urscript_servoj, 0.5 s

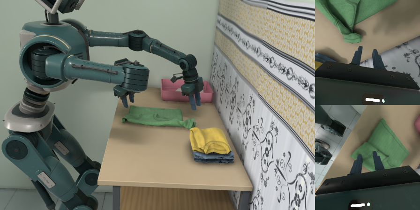R joints 88 18 -100 121 -113 61 -29, 330 71 89, 14 40 -91, 65 66 39, 30. L joints 91 7 -102 54 83 -72 8, 637 54 94, 28 5 -96, 64 73 23, 30. Torso joints 344. Base. Camera 340 -1358 646, 8 93 -37, 100 -6 6
servoj([1.5305, 0.3114, -1.7477, 2.1042, -1.9645, 1.0661, -0.5084]) # right
rq_move(184) # right
servoj([1.5860, 0.1142, -1.7859, 0.9396, 1.4557, -1.2582, 0.1338]) # left
rq_move(185) # left
set_torso([0.344])
set_base([0.000, 0.000, 0.0000])

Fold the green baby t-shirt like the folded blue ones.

servoj([1.4897, 0.1791, -1.7008, 1.9531, -1.9256, 1.1057, -0.2003]) # right
servoj([1.5799, 0.2195, -1.7504, 0.9752, 1.5499, -1.3519, -0.3213]) # left
set_torso([0.341])
